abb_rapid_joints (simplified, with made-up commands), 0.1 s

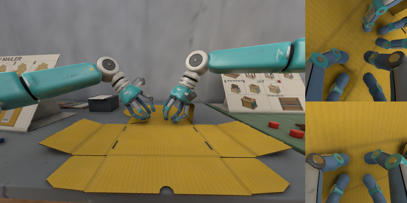R joints 81 39 -67 80 96 -71 9, 544 -69 21, 2 40 -91, 71 64 29, 31, tips 0 -22 122, 23 0 123, 0 22 123, -22 0 123. L joints 66 28 -41 77 -92 75 -43, 544 17 37, -1 -67 -75, -1 -75 67, 33, tips 0 23 123, 22 0 123, 0 -23 123, -23 0 123. Torso joints 319. Base. Head 0 12. Camera 170 0 162, 98 0 -21, 0 -100 0
T_ROB_R: MoveAbsJ [80.5,39.1,-66.5,79.5,96.5,-70.8,9.0], v10, fine, tool0;
T_ROB_R: g_MoveTo 30.6;
T_ROB_R: Set_thumb [0.0,-21.6,122.4];
T_ROB_R: Set_index [23.2,0.0,123.5];
T_ROB_R: Set_middle [0.0,22.4,123.0];
T_ROB_R: Set_ring [-22.5,0.0,123.0];
T_ROB_L: MoveAbsJ [65.6,28.3,-40.9,76.9,-92.1,74.8,-42.7], v10, fine, tool0;
T_ROB_L: g_MoveTo 32.8;
T_ROB_L: Set_thumb [0.0,23.1,123.4];
T_ROB_L: Set_index [22.1,0.0,123.2];
T_ROB_L: Set_middle [0.0,-23.1,122.9];
T_ROB_L: Set_ring [-23.2,0.0,123.2];
Set_torso [319.1];
Set_base [0.0,0.0,0.0];
Set_head [-0.1,11.9];

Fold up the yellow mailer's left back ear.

T_ROB_R: MoveAbsJ [79.4,38.7,-67.0,79.0,96.3,-70.0,8.7], v100, fine, tool0;
T_ROB_R: g_MoveTo 46.8;
T_ROB_R: Set_thumb [0.0,-38.1,127.0];
T_ROB_R: Set_index [23.2,0.0,123.3];
T_ROB_R: Set_middle [0.0,22.3,123.1];
T_ROB_R: Set_ring [-35.5,0.0,126.9];
T_ROB_L: MoveAbsJ [64.3,28.1,-40.1,76.2,-91.2,73.6,-44.7], v60, fine, tool0;
T_ROB_L: g_MoveTo 36.3;
T_ROB_L: Set_thumb [0.0,23.3,123.7];
T_ROB_L: Set_index [22.4,0.0,123.3];
T_ROB_L: Set_middle [0.0,-26.9,124.3];
T_ROB_L: Set_ring [-23.5,0.0,123.5];
